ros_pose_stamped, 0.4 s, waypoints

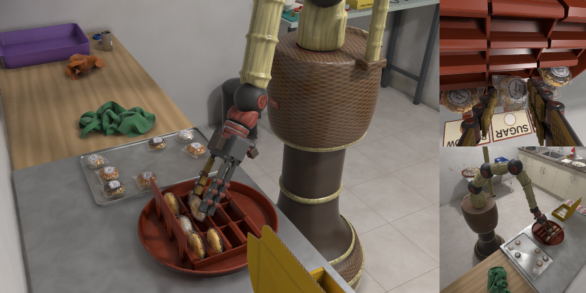R 660 425 83, 62 29 -72, -22 96 19, 44. Base. Camera 980 1226 778, -36 -77 -53, -90 43 -1
pose: {position: {x: 0.6603, y: 0.4249, z: 0.0829}, orientation: {x: -0.070, y: 0.926, z: 0.131, w: 0.347}}
gripper: {position: 0.0443}
base: {forward: 0.0000, left: 0.0000, turn_left: 0.000}

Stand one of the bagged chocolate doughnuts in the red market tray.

pose: {position: {x: 0.6602, y: 0.4249, z: 0.0700}, orientation: {x: -0.070, y: 0.930, z: 0.134, w: 0.336}}
gripper: {position: 0.0440}
